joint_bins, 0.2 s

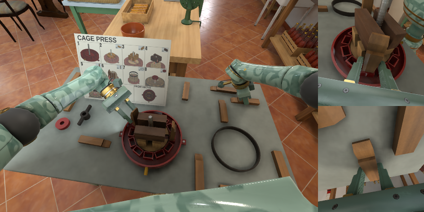R joints 73 40 -103 53 -144 93 -77, 504 -499 20, -14 -53 -84, 96 -27 0, 29. L joints 63 16 -75 49 155 -112 106, 438 52 86, -59 -59 -55, -70 71 0, 35. Torso joints 386. Base. Camera 122 -10 592, 57 -8 -82, -13 -99 0

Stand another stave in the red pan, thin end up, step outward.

129 129 127 131 128 129 128 0 129 127 128 124 130 125 128 81 128 128 128 128
